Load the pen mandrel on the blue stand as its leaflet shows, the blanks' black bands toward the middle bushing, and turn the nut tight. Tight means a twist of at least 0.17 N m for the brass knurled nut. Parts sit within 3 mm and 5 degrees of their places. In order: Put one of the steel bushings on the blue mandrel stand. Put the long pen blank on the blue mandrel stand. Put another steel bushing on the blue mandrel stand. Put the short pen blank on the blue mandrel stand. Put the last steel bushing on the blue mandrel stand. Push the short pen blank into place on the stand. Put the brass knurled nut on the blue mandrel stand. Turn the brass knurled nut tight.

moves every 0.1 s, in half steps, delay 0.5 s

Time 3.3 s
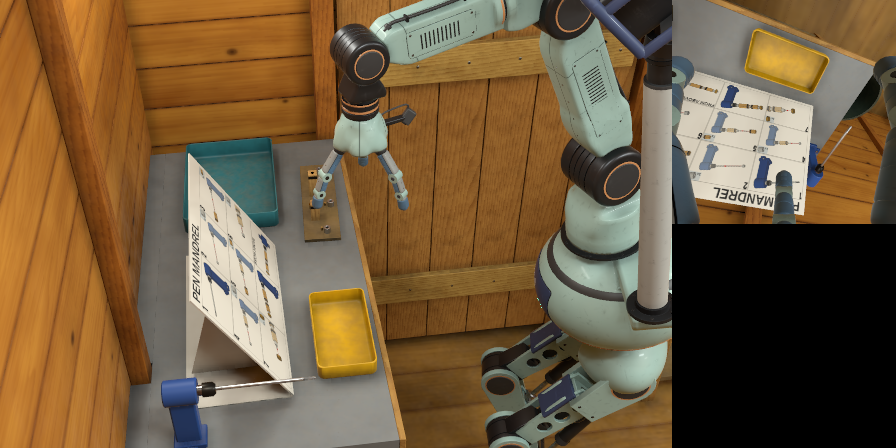C539 R505716547500600501494501400142t500418647i571541647m429541647e586649579

hold
R500494500
R500478500e500480500
R499460501e500460500
R496448501e500448500
R497450500500500500500e500450500
R499454499e501450499
R501462499e500448500
R500476500e499448499
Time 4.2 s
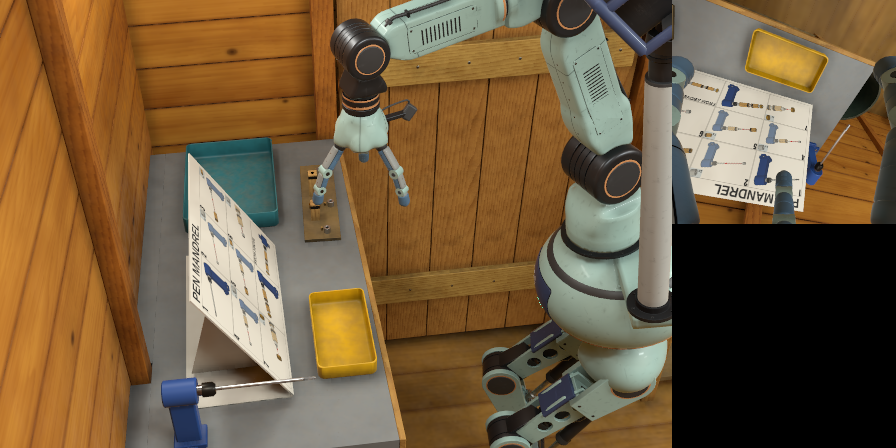C539 R506712547500600501494501400142t500418647i571541647m429541647e586647579

R500494500e499468499
R500504500
R506504500
hold
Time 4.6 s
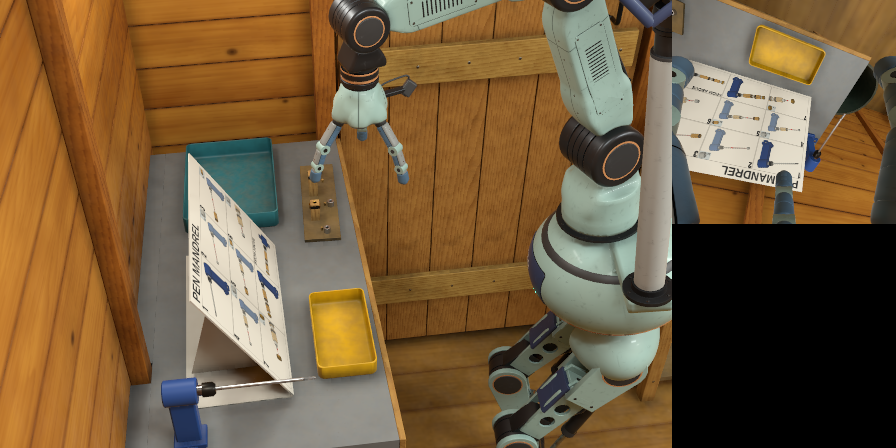C539 R505701547499600501494501400142t500418647i571541647m429541647e587636579

R500496500500500500500
B501500500
B508502504
B521506512
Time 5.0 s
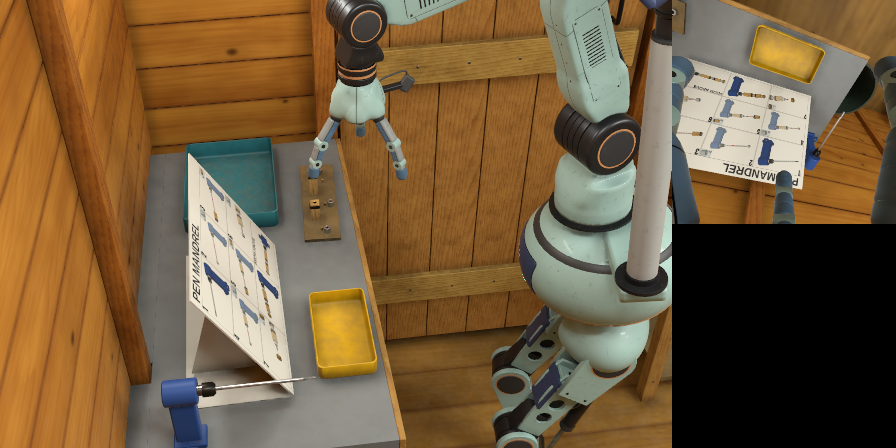C539 R505700547500600501494501400142t500418647i571541647m429541647e586629579

R496500498 B535510520
B546513526
B554515531
B556515532
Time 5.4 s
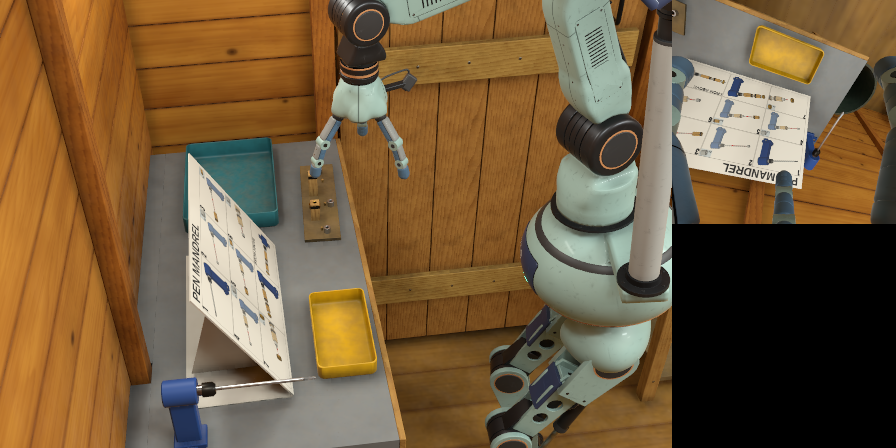C539 R505700547500600501494501400142t500418647i571541647m429541647e586629579

B554515531
B548514527
B537510521
B524506514
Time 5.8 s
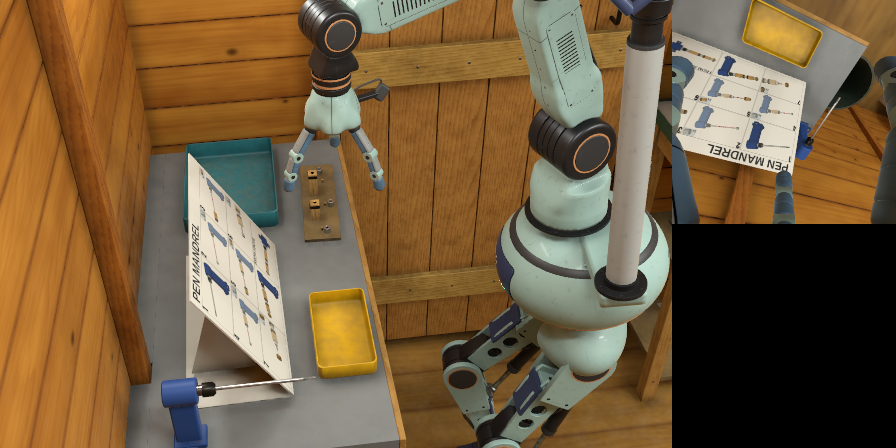C539 R491699537499600501500501400142t500418647i571541647m429541647e573629574

hold
hold
hold
hold
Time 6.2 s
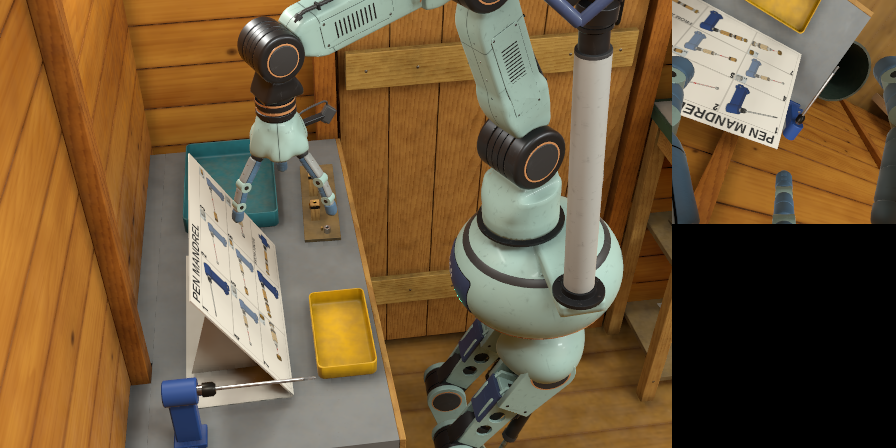C539 R473700521500600501509501400142t500418647i571541647m429541647e551629565

hold
hold
hold
hold
